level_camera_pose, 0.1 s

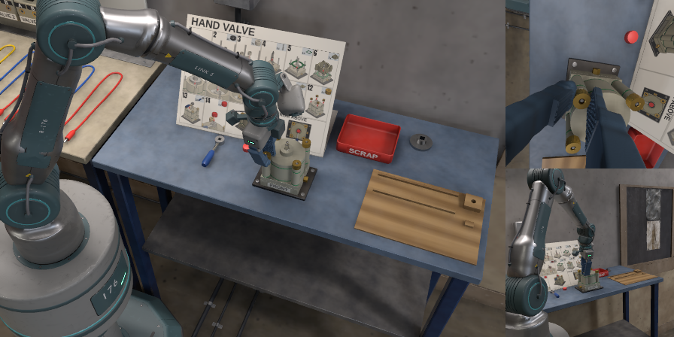R 29 944 897, 9 98 18, 45 -20 87, 19. Base. Camera 1055, -1 75 67, 100 1 0
R507736474509598518545480587019 B500500500

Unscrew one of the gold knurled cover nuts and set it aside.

R507736475499598521498479598000
